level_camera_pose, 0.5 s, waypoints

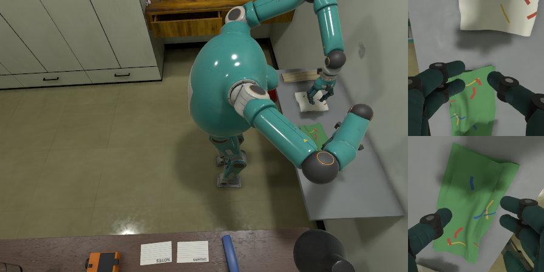R 513 883 477, 5 100 0, -90 5 -44, 53, tips 0 -36 145, 12 35 146, -12 35 146. L 504 870 732, 6 100 -1, 100 -6 3, 24, tips 0 21 145, 12 -20 147, -12 -20 146. Base. Camera 1840, -4 85 53, 100 5 0
R628721369505600500410505456053t500500500i500500500m500500500 L626717433506600499600494503024t500500500i500500500m500500500 B500500500

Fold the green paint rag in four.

R630727377500600500447500415056t500499500i500501500m500502500 Lt500501500
